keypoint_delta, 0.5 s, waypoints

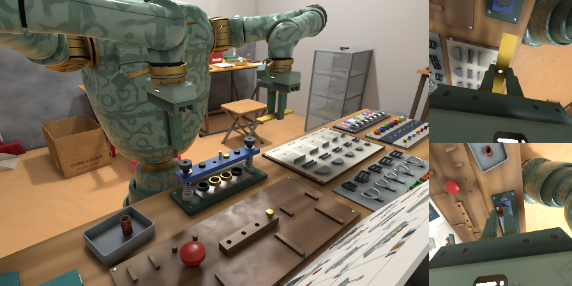R -87 225 496, -1 100 0, -60 -1 80, 13. L 168 253 723, 0 100 -1, -60 1 80, 23. Base. Camera 1199, -1 43 90, 100 2 0

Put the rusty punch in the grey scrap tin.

R387572402491499509507500489 L500500500514499481486500519 B500500500
